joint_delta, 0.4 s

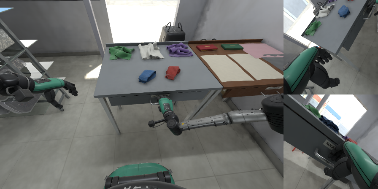R joints 74 48 -121 109 -31 -71 123, 502 -159 721, 57 1 -82, 82 1 57, 30, tips 15 24 125, 21 69 125, 4 69 125, -12 69 122, -28 71 110. L joints 104 93 -103 126 83 -47 5, 440 295 903, 0 0 -100, -87 50 0, 60, tips 15 -10 125, 21 -84 125, 4 -84 125, -12 -85 121, -28 -87 109. Torso joints 222. Base. Head -5 42. Camera 147 -7 1266, 63 -6 -77, -9 -100 1

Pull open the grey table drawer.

R493490504479498509508499t500500499i500500500m500500500r500500500l500500500 L500500500500500500500501t500500500i500500500m500500500r500500500l500500500 E500501
